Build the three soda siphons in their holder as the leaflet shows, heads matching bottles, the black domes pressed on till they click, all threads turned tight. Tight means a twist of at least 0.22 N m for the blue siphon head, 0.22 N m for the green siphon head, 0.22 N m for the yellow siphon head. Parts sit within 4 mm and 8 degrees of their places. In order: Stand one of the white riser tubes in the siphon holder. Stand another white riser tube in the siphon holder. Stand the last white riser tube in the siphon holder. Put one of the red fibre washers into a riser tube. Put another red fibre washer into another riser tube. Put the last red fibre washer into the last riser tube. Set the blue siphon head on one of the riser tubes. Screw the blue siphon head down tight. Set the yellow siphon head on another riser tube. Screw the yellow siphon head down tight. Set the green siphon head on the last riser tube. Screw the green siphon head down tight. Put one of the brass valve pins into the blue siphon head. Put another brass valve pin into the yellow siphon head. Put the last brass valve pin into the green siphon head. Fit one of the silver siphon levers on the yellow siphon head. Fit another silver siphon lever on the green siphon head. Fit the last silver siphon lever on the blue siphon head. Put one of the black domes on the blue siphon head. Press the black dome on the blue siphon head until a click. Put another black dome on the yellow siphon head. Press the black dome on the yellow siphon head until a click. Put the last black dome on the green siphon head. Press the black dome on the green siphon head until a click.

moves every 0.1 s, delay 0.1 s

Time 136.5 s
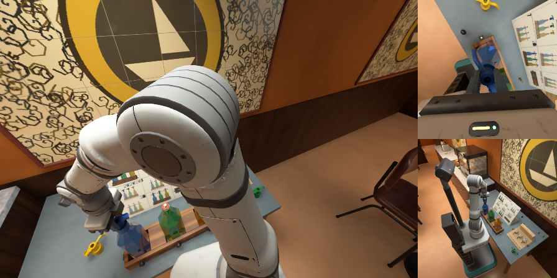C541 R425641301500600500492500600027e495524281

hold
hold
hold
R500498501
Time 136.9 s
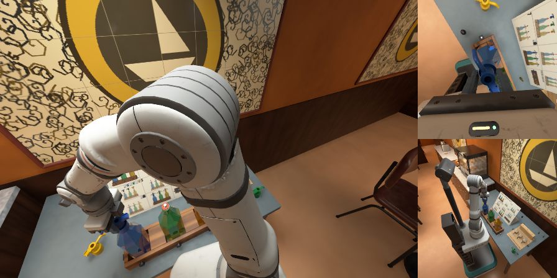C541 R425642301500600500493500600042e495524281

R500493501
R500486500
R498476499
R494469499500501500512
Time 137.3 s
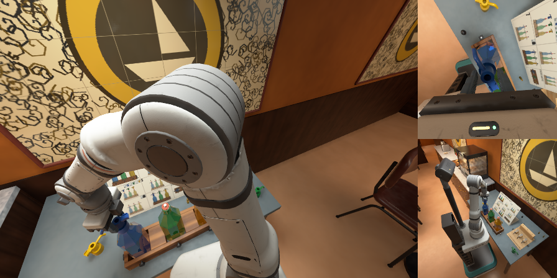C541 R425639301500600500493500600042e497524280

R484470500500510500500
R474476500500520500500
R466484499500526500500
R463491499500527500500
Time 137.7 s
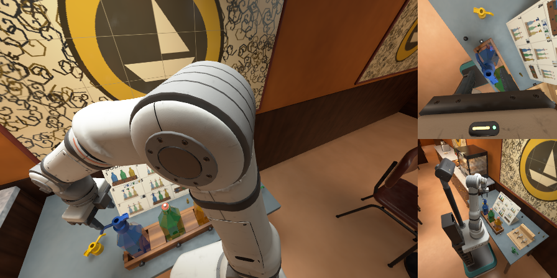C541 R419627301500600500508500600054e498523279

R467501499500527500500
R471512500500526500500
R475526500500528501500
R476538500499530501500
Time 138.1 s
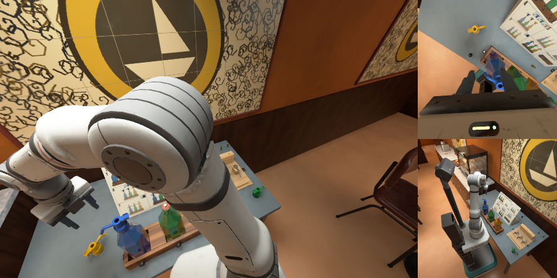C541 R405627300501600500545499589054e486528281

R476546499499532501500
R475549499500534501500
R476550499500534501500
R477550499500534501500
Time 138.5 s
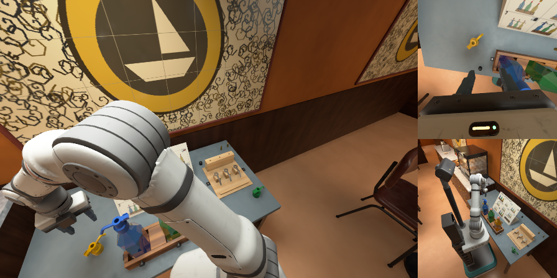C541 R395645300500600500581500559054e472536283

R477549500500534500500
R476549500500534500500
R476548499500533501500
R479546499500531501500
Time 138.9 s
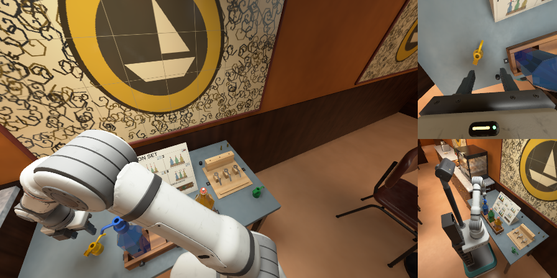C541 R385666300501600500599499513054e456549286

R484541500500524501500
R489536500500516501500
R494527500500508501500
R498519499
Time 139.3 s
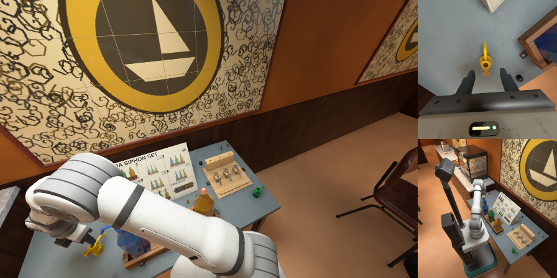C541 R378684300501600500597499478054e446563287

R500510500
R500504500
hold
hold
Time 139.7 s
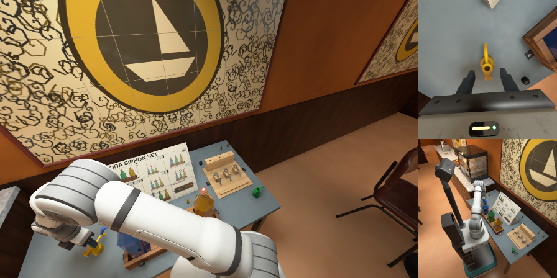C541 R377689299500600500597500475054e443566287

hold
R500505500
R500511500
R500519499
R500523499500501500500
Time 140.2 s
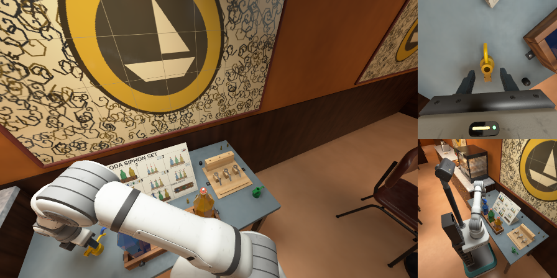C541 R377692299500600500597500476054e442568287

R500523499
R500519500
R500511500
hold
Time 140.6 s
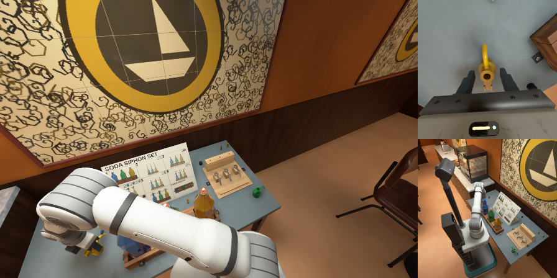C541 R377701299500600500597500475054e439573288

hold
R501500500500500500464
hold
hold
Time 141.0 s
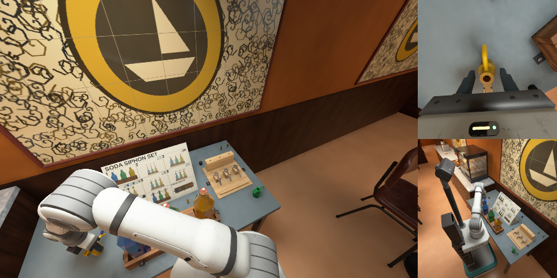C541 R377702299500600500597500475048e439574288

hold
hold
hold
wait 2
R500493500
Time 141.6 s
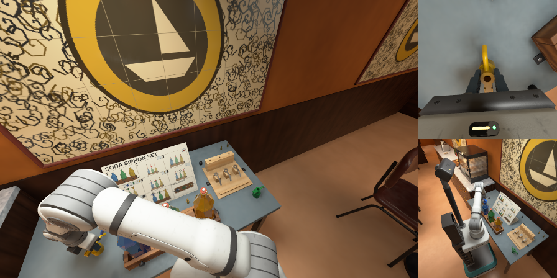C541 R377702299500600500597500475027e439574288

R500484500
R502473501500498500500
R506465504500496500500
R511461509500490500500
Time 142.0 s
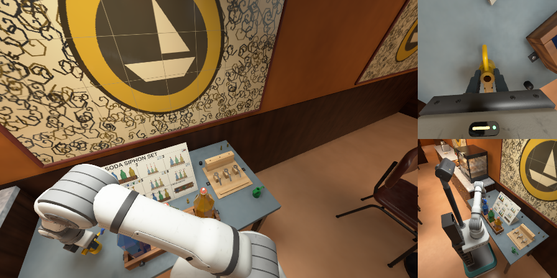C541 R378694300500600500597500477027e441570288

R517461512500484500500
R520461515500481500500
R521461516500481499500
R521462516500481499500
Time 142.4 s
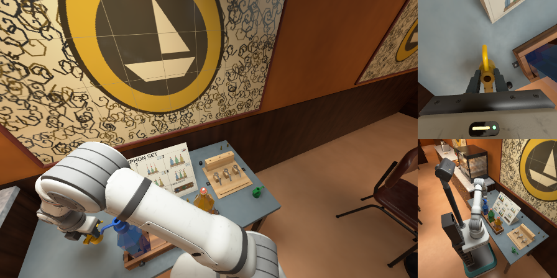C541 R385678305499600500600501499027e450557289

R520462516500481499500
R520461515500481500500
R521461515501481500500
R521462515501481499500
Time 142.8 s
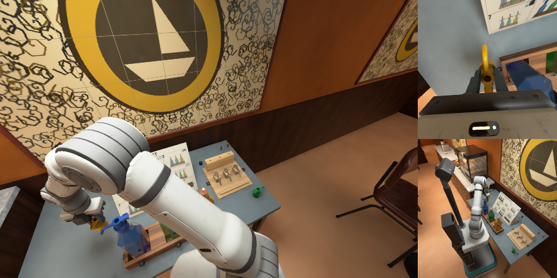C541 R393661311499600500596501527027e462545291

R521462516500481499500
R521463516500481499500
R523464515500481500500
R524467513500481500500
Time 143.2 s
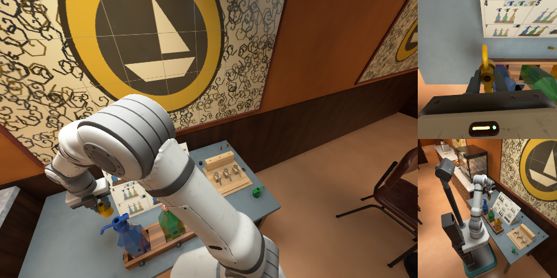C541 R402646318500600500585500553027e473536291

R525470513500481499500
R527473512501481499500
R529476511501481499500
R531479509500481500500
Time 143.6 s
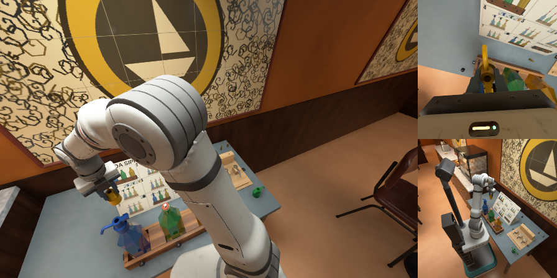C541 R413633323500600500567500574027e486529290

R532482509500481500500
R534485508500481499500
R536488506500481499500
R538491505500481499500
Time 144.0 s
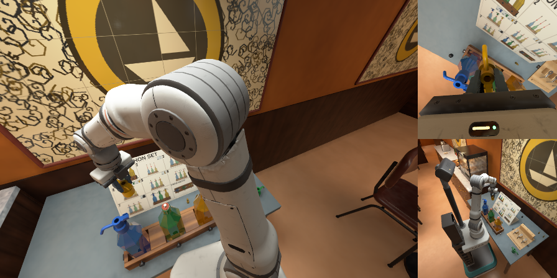C541 R427626327500600500543500590027e498524288

R540494505501481499500
R541497504501481500500
R542500503500481500500
R544502502500481499500
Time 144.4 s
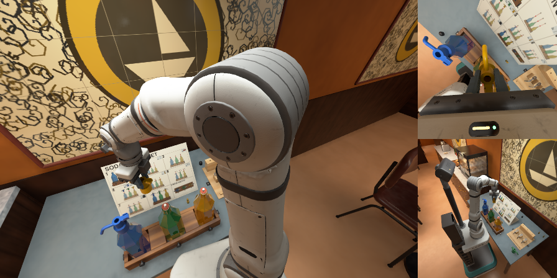C541 R444624329499600500517500599027e510521283

R545504502500481499500
R546505501500481499500
R546505501500481499500
R545505501501481499500
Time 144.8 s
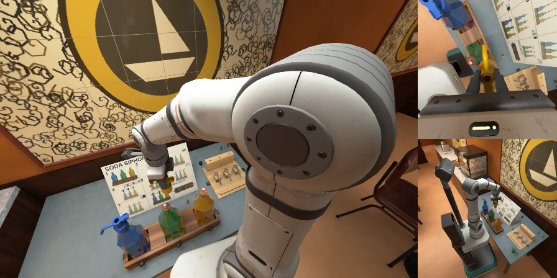C541 R463626330500600500489500599027e521519277

R542504501501482499500
R537504500500485499500
R530503501500488499500
R520504501500491500500
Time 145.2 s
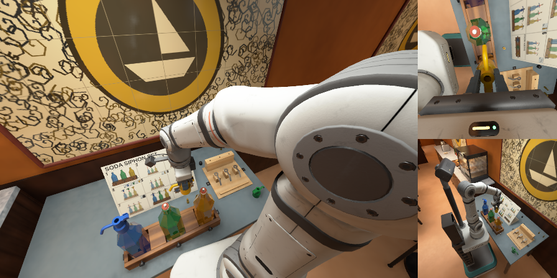C541 R480628330500600500466500594027e528518270

R512505501500494500500
R506504500
R502503500
hold
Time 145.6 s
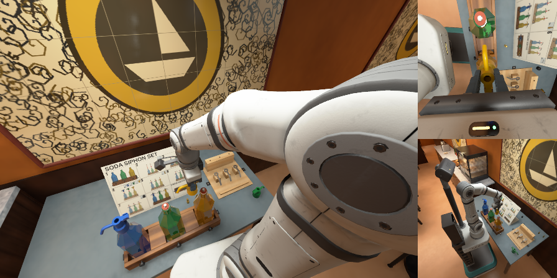C541 R484630330500600500459500591027e530519268

hold
hold
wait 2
R506500502
R512500504
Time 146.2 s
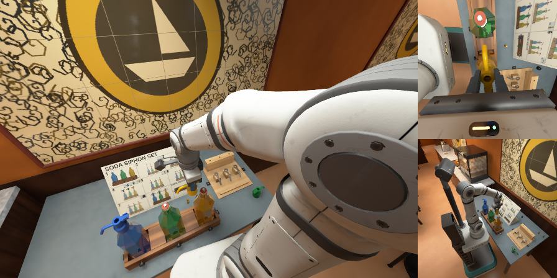C541 R484630330500600500459500591027e530518268

R519500506
R522501506
R519504506
R514507504
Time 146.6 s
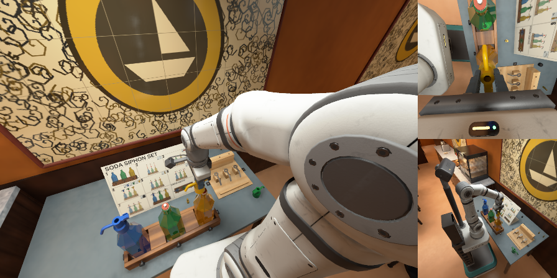C541 R492630333499600500459500591027e530519266

R507511502
R503512501
R500509501
R500504500
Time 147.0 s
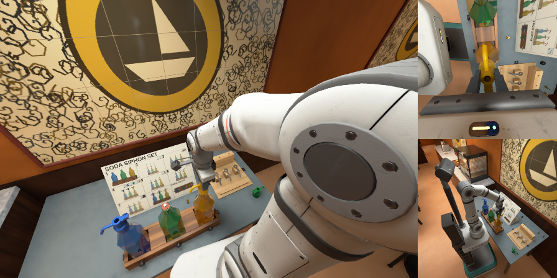C541 R495635334500600500459500591027e529518268

hold
hold
hold
R499500500
R499502500
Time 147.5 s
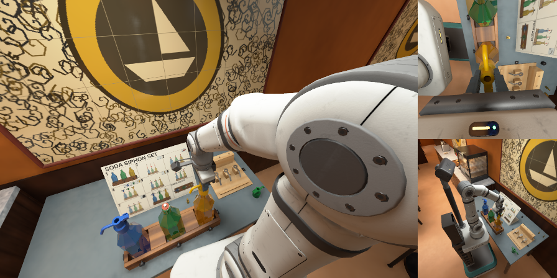C541 R495635333500600500459500591027e528518269

R500503500
R500503501
R500501502
R499500501
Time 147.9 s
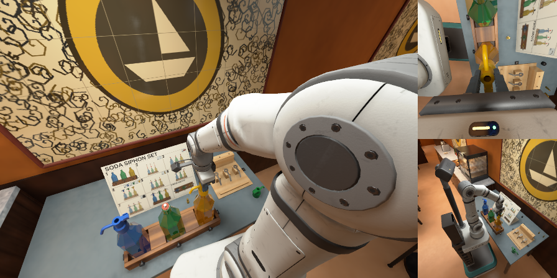C541 R495637334500600500459500591027e528518270

R498500500
R499500499
hold
R500500499
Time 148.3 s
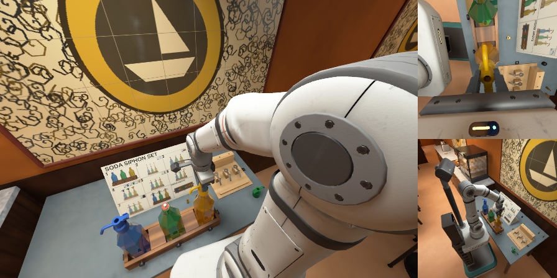C541 R495637334500600500459500591027e528518270

R501500499
hold
R502499501
R501499502
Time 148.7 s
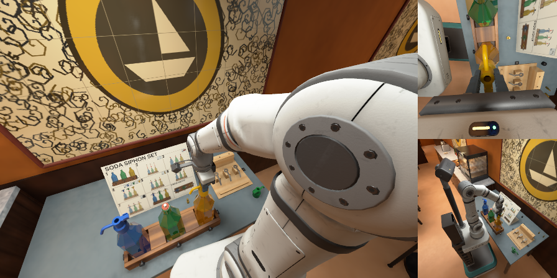C541 R495637333500600500459500591027e528518270

R500500502
hold
R499500501
R499501500
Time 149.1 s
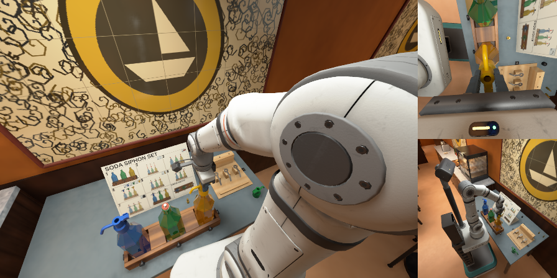C541 R495637334499600499459500591027e528518270

R499503500
R500504500
R500504500
R500504500
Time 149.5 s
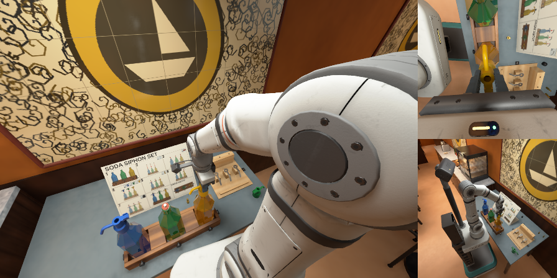C541 R495638334500600500459500591027e527518271

R500503500
hold
hold
R499503500500510500500
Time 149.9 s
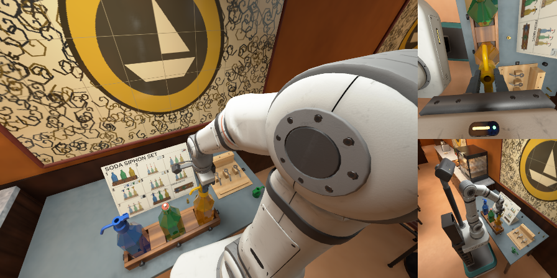C541 R495639334500600500459500591027e527518272

R500503500500522500500
R500503500500534500500
R500503500500542500500
R500503500500546501500
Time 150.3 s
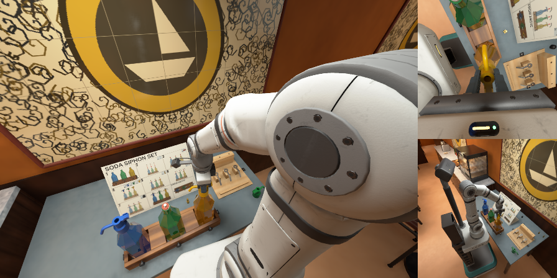C541 R495639334500600500494500600027e527518272

R500503500500547501500
R500503500500547501500
R500503500501546501500
R500503500501539501500
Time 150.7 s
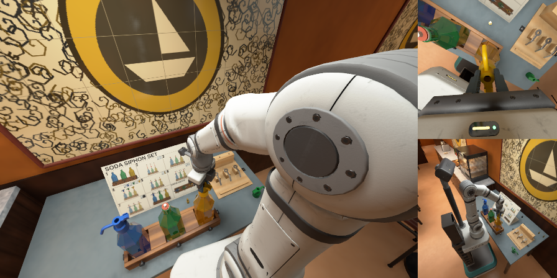C541 R495639334500600500557500582027e527518272

R500503500500530500540
R500503500500517500540
R500502500501506500540
R500500500501501501540
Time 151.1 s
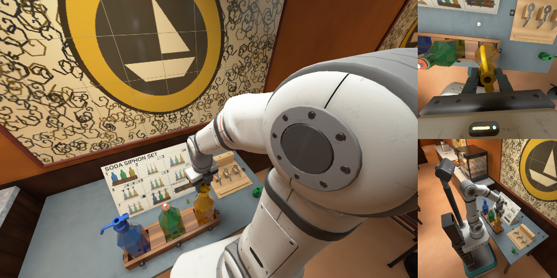C541 R495640334500600500582500557043e527518272

R500500500500500501537
R500500500
hold
hold
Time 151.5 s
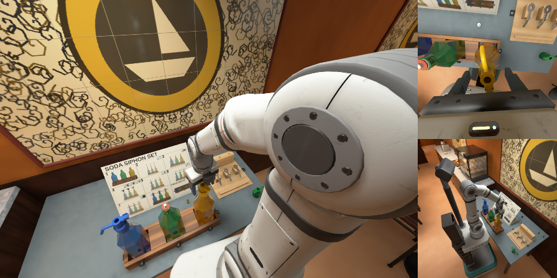C541 R495640334500600500582500557079e527518272

hold
hold
hold
hold
R495499512500487499500
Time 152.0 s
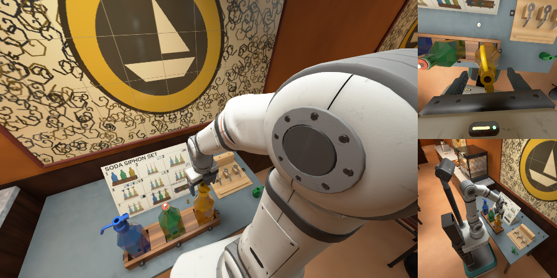C541 R495639334500600500582500557085e527518272

R490499524500473499500
R487500533500462500500
R489500536500456500500
R495500534500454500500
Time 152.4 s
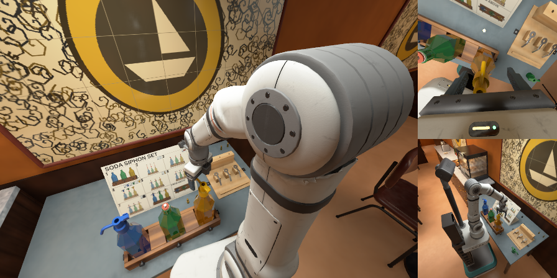C541 R491639344500600500552500585085e523519279

R501500530500454499500
R507500520501454500500
R512500509501453500500
R513500493501453500500
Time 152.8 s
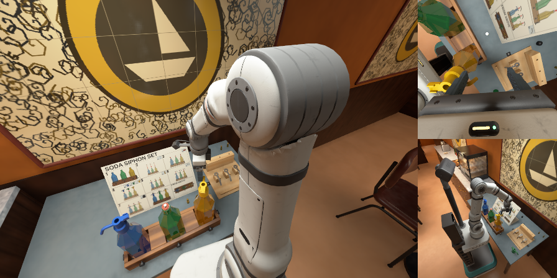C541 R492639354500600500488500599085e520520289

R513500481500456499500
R513500473500472499500
R511500470
R503500468
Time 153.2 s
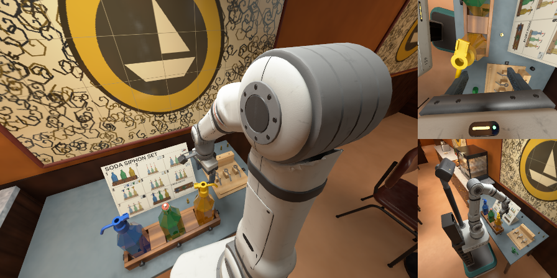C541 R497640347500600500441500581084e523519283

R493500469500500500500
R482501474
R474501481
R469500492
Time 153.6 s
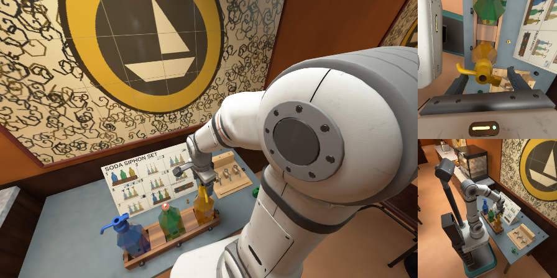C541 R493640335500600501441500581085e526518274

R468500502
R471500513
R477500522
R487500529
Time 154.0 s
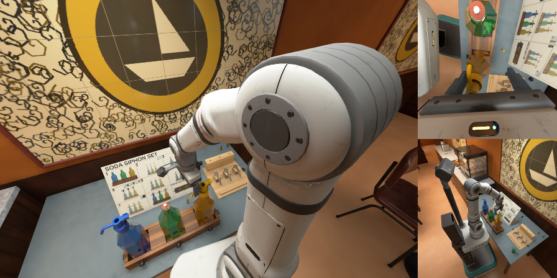C541 R481640337501600500441500581085e522519279

R497500532
R509500531
R518500526
R526500518
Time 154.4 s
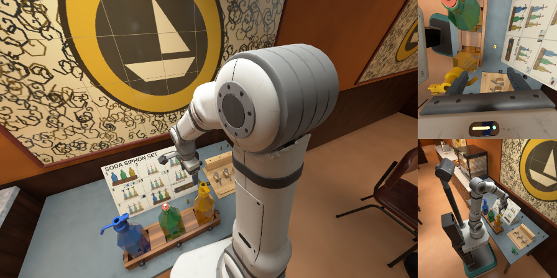C541 R481640349500600500441500581085e517520288

R531501508
R532500497
R529500486
R522500477
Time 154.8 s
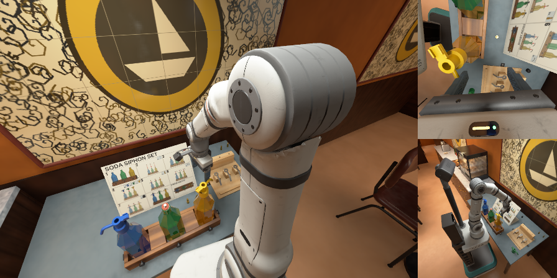C541 R493640351500600500441500581085e520520288

R514500471
R502500469
R491500469
R481501474
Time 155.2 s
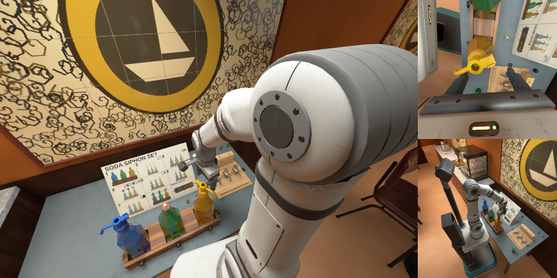C541 R497640340500600500441500581084e524519278

R474501481
R469500493
R468500504
R472500515
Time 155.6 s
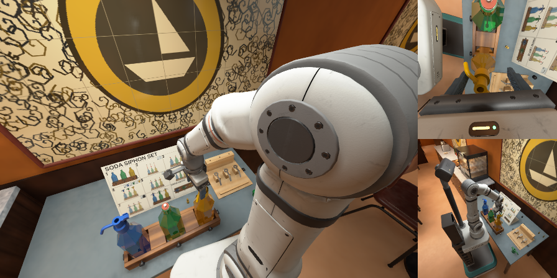C541 R488640334501600501441500581085e524519276

R478500523
R488500529
R498500532
R510500531
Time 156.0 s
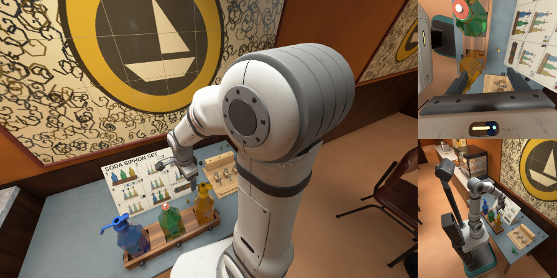C541 R479641344501600500441500581085e518520285

R519500526
R527500516
R531500507
R531500495
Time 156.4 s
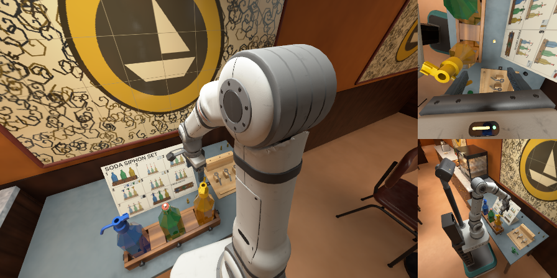C541 R487641353500600500441500581085e518521290

R529500485
R521500476
R513500471
R501501468
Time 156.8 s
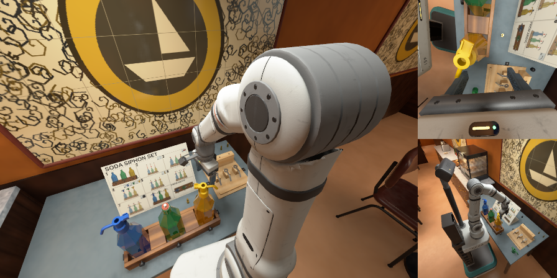C541 R497641346500600500441500581084e522519283

R491501469
R482500475
R478500483
R478500491
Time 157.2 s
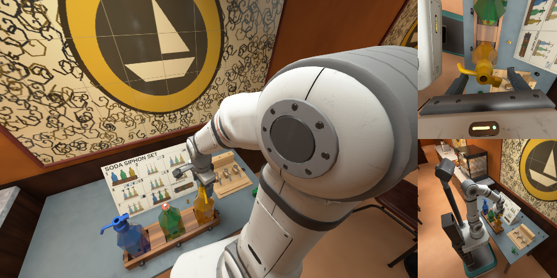C541 R493641335500600501441500581085e525518275

R484500497
R499500500
R513500501
R519500501
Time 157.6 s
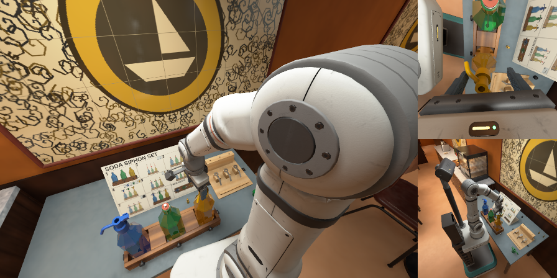C541 R490641333501600500441500581085e525518275

R517500502500500500460
R510500501500500500460
R504500500500500500460
R501500500500500500460
